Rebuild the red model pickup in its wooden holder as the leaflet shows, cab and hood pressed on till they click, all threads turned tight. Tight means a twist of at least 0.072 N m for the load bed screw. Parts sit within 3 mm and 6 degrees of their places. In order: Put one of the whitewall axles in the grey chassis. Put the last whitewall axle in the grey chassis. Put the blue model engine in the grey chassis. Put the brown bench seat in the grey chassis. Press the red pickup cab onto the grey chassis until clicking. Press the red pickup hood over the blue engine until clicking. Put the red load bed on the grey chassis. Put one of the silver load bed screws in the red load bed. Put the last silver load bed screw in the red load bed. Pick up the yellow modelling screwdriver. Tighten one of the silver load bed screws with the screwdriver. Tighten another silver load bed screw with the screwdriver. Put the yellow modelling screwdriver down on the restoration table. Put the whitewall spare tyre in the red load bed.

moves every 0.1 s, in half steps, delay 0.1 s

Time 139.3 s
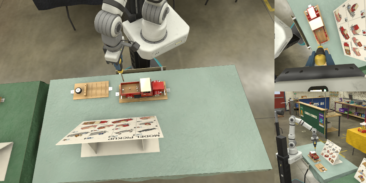C566 R471652348499600500478500402031e510547420

R518500520500388500500
R519500518500388500500
R518500516501388502500
R518500512501388502500
R520498506500388500500
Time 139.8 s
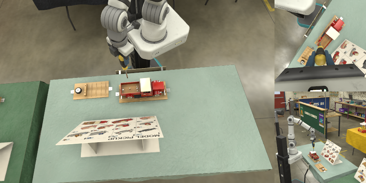C566 R477652353500600500579500438031e513547426

R521500502502388499500
R520500495501388502500
R522500490501386502500
R522498486500386500500
R521498479500388500500
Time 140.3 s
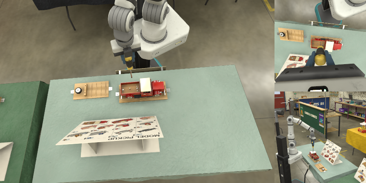C566 R482652353500600500593500536031e514547427

R522500475500388500500
R523500474500388500500
R522506475500390500500
R520514476500398500500
R514532483500428500500
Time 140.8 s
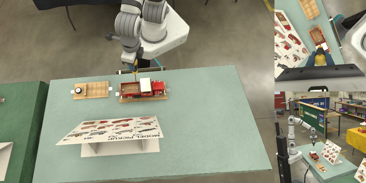C566 R488653346500600500519500598031e513547424

R509542490500460500500
R503530497497482499500
hold
R501500502500500500500
hold
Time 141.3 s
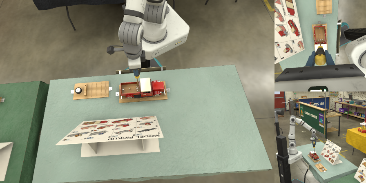C566 R490660345501600499491501600031e511547418

hold
R496512500
R494526501
R493534499
R493534499498502501500
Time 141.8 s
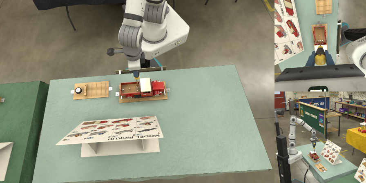C566 R489663344500600500491500600031e511548416

R496528500
R498522501500508500500
R500512500500548500500
R500508500500592500500
R501508502500616500500
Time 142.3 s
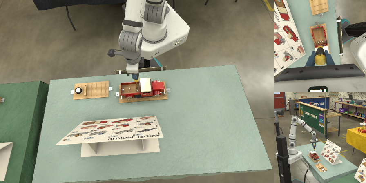C566 R488668344500600499515501599031e509548412

R501508502499620498500
R501508502499622498500
R501508502499622498500
R502508499500622500500
R502508499500620500500
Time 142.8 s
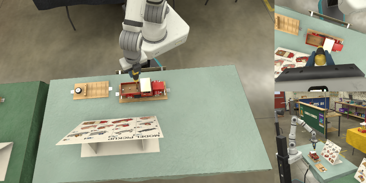C566 R488668345499600500591501542031e509548412

R500508500499620498500
R500508500499622498500
R502508499499622498500
R502508499499622498500
R502508499499622498500
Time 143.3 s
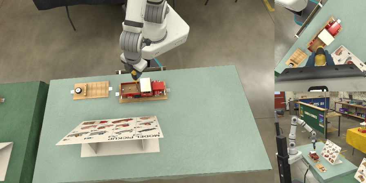C566 R488668345499600501572501430031e509548412

R502508499499622498500
R502508499499620498500
R501508497499620498500
R501508497499622498500
R499508498499622498500
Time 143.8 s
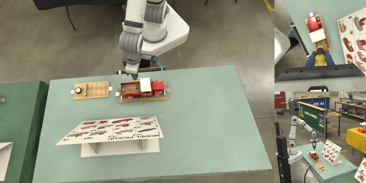C566 R489668345500600501482501402031e509548412

R499508498499622498500
R499508498497622499500
R500508500497622499500
R500508500498612501500
R499508498500572500500
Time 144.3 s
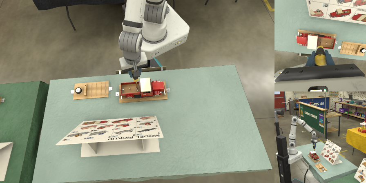C566 R488668344501600500402501482031e509548411

R499508498500528500500
R500500500
R500494500498494501500
R500492500500452500500
R502494499500408500500
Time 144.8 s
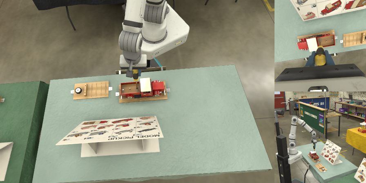C566 R488668344500600500400500498031e509548412

R502498499500386500500
R501500502500382500500
R501500502500382500500
R501500502500382500500
R501498502501380502500
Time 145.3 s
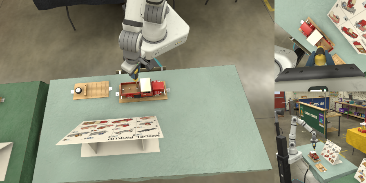C566 R489667344501600500451501413031e509548412

R499498503501380502500
R498500501500382500500
R498500501500382500500
R500500500501380502500
R500498500501380502500
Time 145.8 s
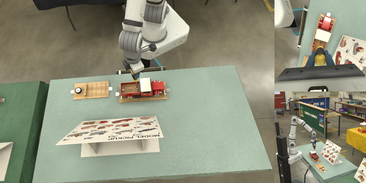C566 R488667345500600500554500416031e509548412

R498500501500382500500
R498500501500382500500
R498500501501380502500
R500498500501380502500
R499498498501382502500
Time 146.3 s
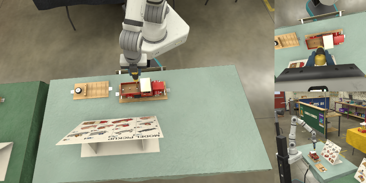C566 R488667345499600500600501510031e509548413

R497500499500382500500
R497500499500380500500
R499500498500380500500
R501498497501380502500
R500500500501390502500
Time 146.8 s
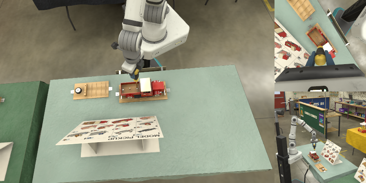C566 R488667344500600500538500593031e509548413

R500508500500430500500
R500514500499480498500
R500510500500544500500
R501508502500592500500
R501508502500616500500
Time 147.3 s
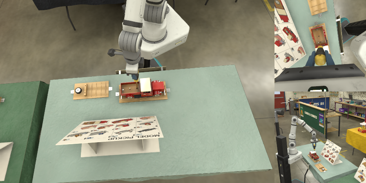C566 R488668344500600500519500598031e509548412

R501508502499622498500
R501508502499622498500
R501508502500620500500
R503508501500620500500
R502508499499622498500
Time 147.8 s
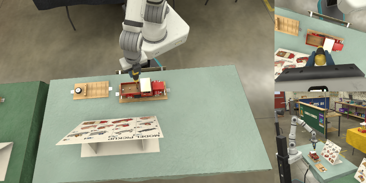C566 R488668345499600500595501530031e509548412

R500508500499622498500
R502508499499622498500
R502508499499622498500
R502508499499622498500
R502508499499622498500
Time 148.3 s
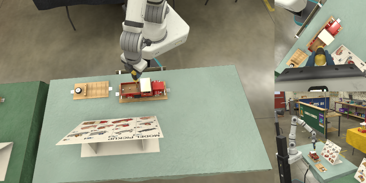C566 R488668345499600501570501429031e509548412

R502508499499620498500
R502508499499620498500
R501508497499622498500
R499508498499622498500
R499508498497622499500
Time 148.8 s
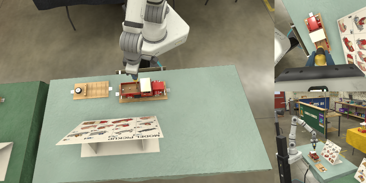C566 R489668344500600501470501405031e509548411

R500508500497622499500
R499508498497622499500
R499508498499622498500
R499508498500614500500
R499508498498574501500
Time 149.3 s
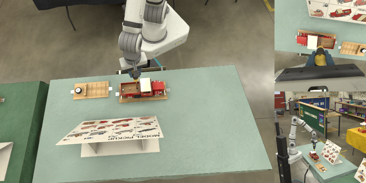C566 R488668344501600500402501482031e509548411

R500508500
hold
R499508498500502500500
hold
hold
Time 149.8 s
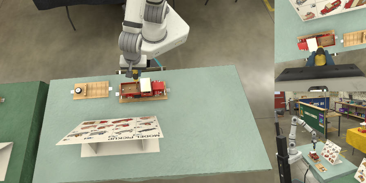C566 R488668344501600500400501504031e509548411

R500500500
R500494500498492501500
R502490499498452501500
R503488501498410501500
R503490501500386500500
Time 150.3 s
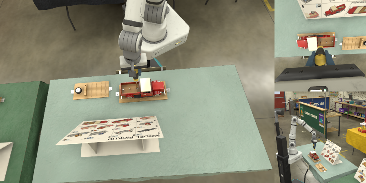C566 R488667344501600500401501490031e509548412

R503490501501382502500
R501490502501382502500
R502490504502380499500
R501492502502380499500
R500492500500382500500
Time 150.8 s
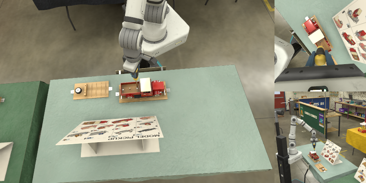C566 R489665345501600501471501404031e510548414

R501492502501382502500
R501492502501380502500
R500494500500380500500
R500496500500382500500
R501498502500382500500
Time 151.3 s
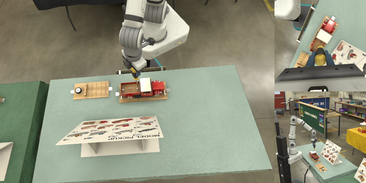C566 R489663345500600501571500430031e510548416

R501500502501380502500
R500500500501380502500
R499500498501380502500
R499500498500382500500
R500500500500382500500
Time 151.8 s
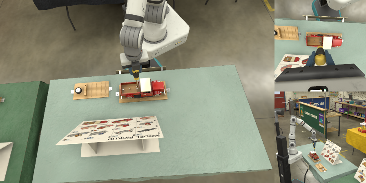C566 R489663345499600500595501531031e511548416

R500498500500380500500
R500498500501380502500
R499500498501382502500
R501500497500390500500
R502500499500428500500
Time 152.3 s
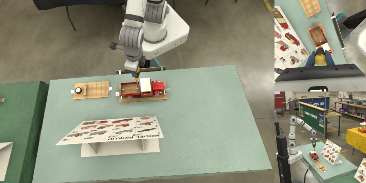C566 R489663344499600500518500598031e511548416

hold
hold
hold
R494514501499512498500
R491528500499524498500
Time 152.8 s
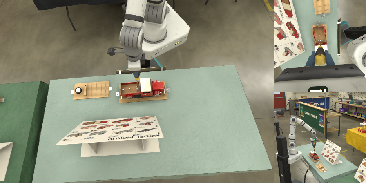C566 R489663344500600500497500600031e511548416

R493532499500520500500
R498526501501516502500
R501514502498548501500
R499508503499590498500
R500508500499612498500
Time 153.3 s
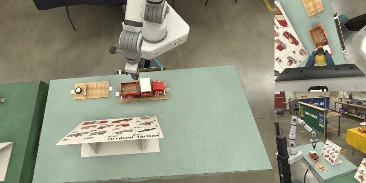C566 R488668345499600499530501595031e509548412

R500508500502616499500
R503508501500616500500
R501508502499616498500
R501508502499618498500
R502508499499618498500
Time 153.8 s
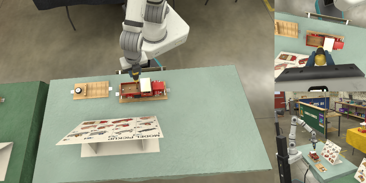C566 R488668345499600499598501521031e509548412

R502508499501616497500
R502508499499616498500
R502508499499618498500
R502508499499618498500
R502508499499616498500
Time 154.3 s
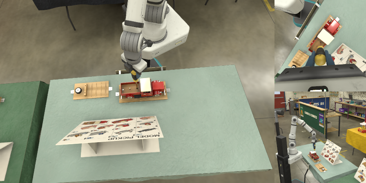C566 R488668345499600500573501432031e509548412

R502508499499616498500
R502508499499618498500
R501508497499618498500
R499508498499618498500
R499508498499616498500
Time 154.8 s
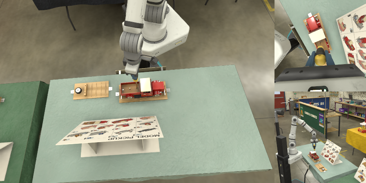C566 R489668344500600501466501406031e509548411

R500508500499616498500
R500508500499618498500
R500508500497618499500
R499508498500610500500
R499508498500570500500
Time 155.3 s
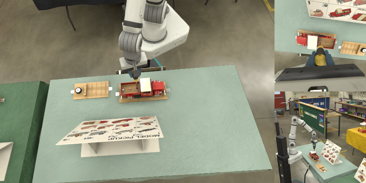C566 R488669344501600500401501483031e509548411

hold
R500500500
R500494500500494500500
R502492499500452500500
R503494501500408500500
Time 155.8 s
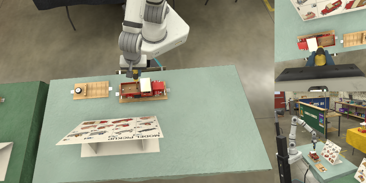C566 R488668344501600500400501502031e509548412

R501498502500386500500
R500500500500382500500
R500500500500382500500
R501500502500382500500
R501500502500382500500
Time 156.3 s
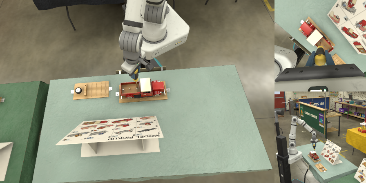C566 R489668344501600501442501419031e509548412

R499498503500380500500
R498498501501380502500
R498500501501382502500
R500500500500382500500
R500500500500380500500
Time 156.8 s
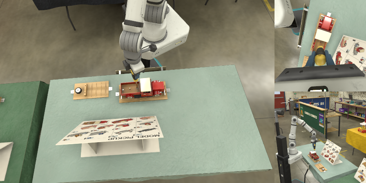C566 R489668345500600501554501416031e509548412

R498498501500380500500
R498498501501382502500
R498500501501382502500
R500500500500380500500
R497500499500380500500
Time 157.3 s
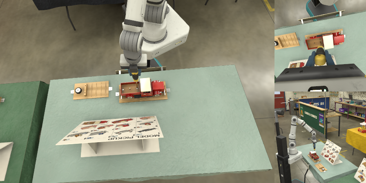C566 R488668345499600500600501509031e509548412

R497498499498382501500
R499500498499382503500
R500500500501380502500
R500500500501380502500
R499500498500388500500
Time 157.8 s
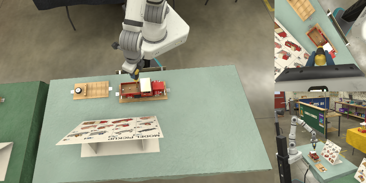C566 R488668345499600500538501593031e509548413

R500506500500430500500
R500512500500482500500
R500510500500544500500
R500508500500592500500
R501508502500616500500
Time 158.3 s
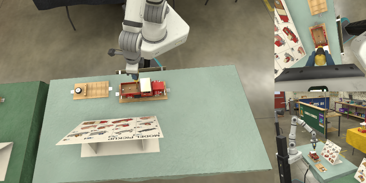C566 R488669345500600499519501598031e509548412

R501508502500620500500
R501508502499620498500
R501508502499620498500
R502508499499622498500
R502508499499622498500
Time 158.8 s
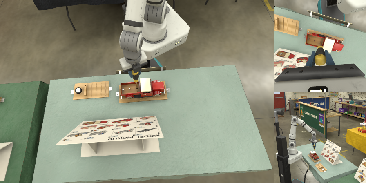C566 R488669345499600499595501530031e509548412

R502508499499622498500
R502508499499622498500
R502508499499620498500
R502508499499620498500
R502508499499622498500
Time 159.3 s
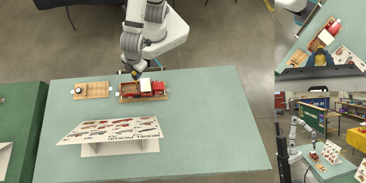C566 R488669345499600501571501429031e509548412

R502508499499622498500
R502508499499622498500
R502508499499622498500
R499508498499622498500
R499508498499620498500
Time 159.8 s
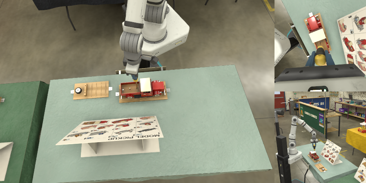C566 R489669345500600501470501405031e509548411

R499508498499620498500
R500508500497622499500
R500508500497622499500
R499508498499614498500
R499508498500574500500
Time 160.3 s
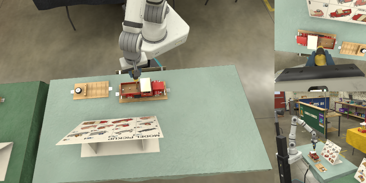C566 R488669344501600500402501482031e509548411

hold
hold
hold
R500500500500502500500
R500494500500494500500
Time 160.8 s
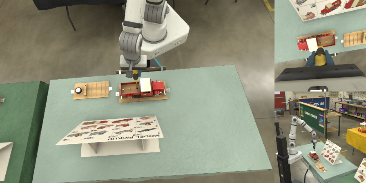C566 R488669344501600500400501503031e509548411

R502490499500452500500
R503488501500408500500
R503490501500386500500
R501490502500382500500
R501490502500382500500
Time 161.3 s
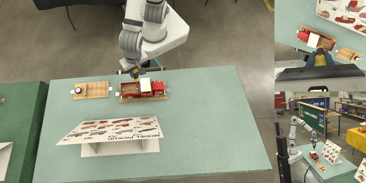C566 R489666344501600500419501441031e509548413

R501490502501382502500
R503492501501380502500
R503492501500380500500
R501492502500382500500
R498492501500382500500
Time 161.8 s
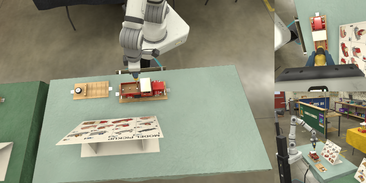C566 R489664345500600500514500401031e510548415

R500494500501380502500
R500496500501380502500
R501498502501382502500
R499500503501382502500
R500500500501380502500
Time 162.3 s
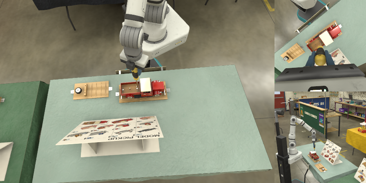C566 R489663345499600500590501456031e511548416

R500500500500380500500
R500500500500380500500
R500500500501382502500
R499500498501382502500
R499500498501380502500
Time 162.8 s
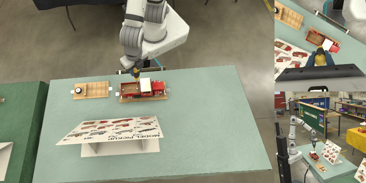C566 R489663345499600500574501568031e511547416

R499498498500380500500
R502498499500390500500
R502500499500430500500
R500500500500472500500
hold
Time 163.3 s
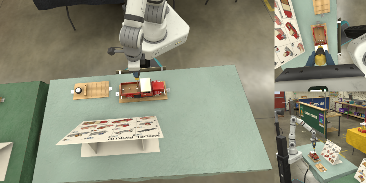C566 R489663344500600499497501600031e511548416

hold
R496514500500516500500
R490530498500528500500
R492532497500522500500
R497524499500516500500
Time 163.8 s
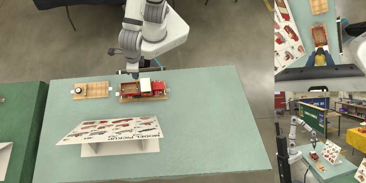C566 R488667344500600500508500600031e510548413

R501512502498548501500
R501508502498590501500
R500508500500612500500
R500508500500616500500
R501508502499616498500
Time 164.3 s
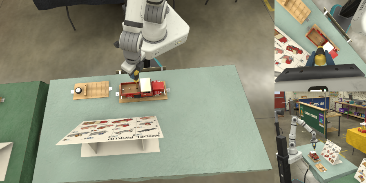C566 R488669345499600500567501574031e509548412

R501508502499616498500
R500508500499616498500
R502508499499616498500
R502508499499618498500
R502508499499618498500
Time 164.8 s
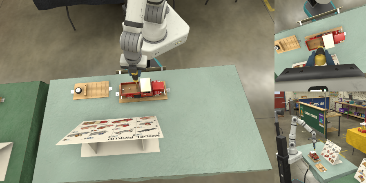C566 R488669345499600500599501488031e509548412

R502508499499616498500
R502508499499616498500
R502508499499616498500
R501508497499616498500
R501508497499616498500
